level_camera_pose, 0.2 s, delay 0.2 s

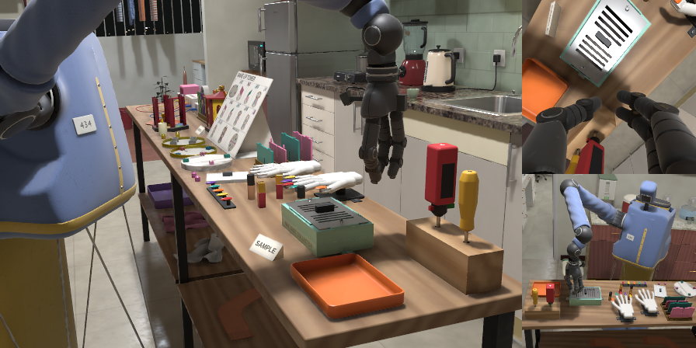R 229 292 1119, 1 100 1, 58 -2 81, 23, tips 0 -24 176, 15 22 178, -15 22 178. Base. Camera 1300, -1 25 97, 100 4 0
R557573530501600501558498581023t500500500i500500500m500500500 B500500500

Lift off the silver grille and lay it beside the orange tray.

R550573535500600501533499595026t500498501i500502500m500501500
